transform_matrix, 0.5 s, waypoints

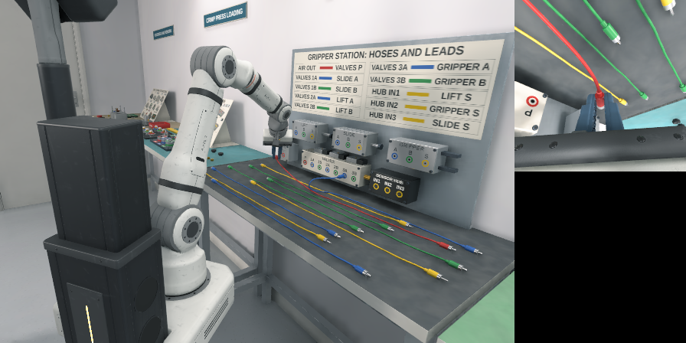R 659 -79 96, 48 15 -87, -30 95 0, 11. Base. Camera -528 -422 408, 90 32 -30, 34 -94 2
matrix: -0.825 -0.303 0.477 0.659 -0.262 0.953 0.153 -0.079 -0.501 0.002 -0.865 0.096; gripper: 0.011
base: 0.000 0.000 0.000

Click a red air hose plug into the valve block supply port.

matrix: -0.866 0.058 0.498 0.645 0.051 0.998 -0.027 -0.105 -0.498 0.002 -0.867 0.106; gripper: 0.000
